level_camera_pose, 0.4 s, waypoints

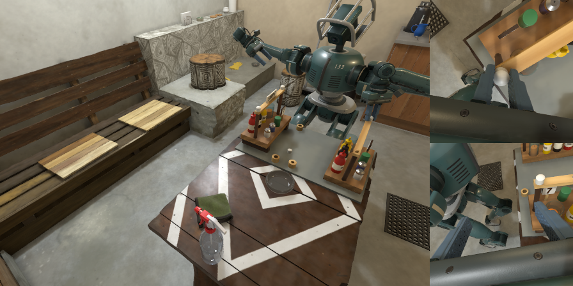R 278 445 1282, 72 56 -40, -49 0 -87, 92. L 688 574 872, 3 98 -20, -99 0 -15, 21. Base. Camera 784, -2 63 78, 100 3 0
R570611570572556460451500413092 L672643468503598480401500485021 B500500500

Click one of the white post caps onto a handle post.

L672643468503598481401500485001
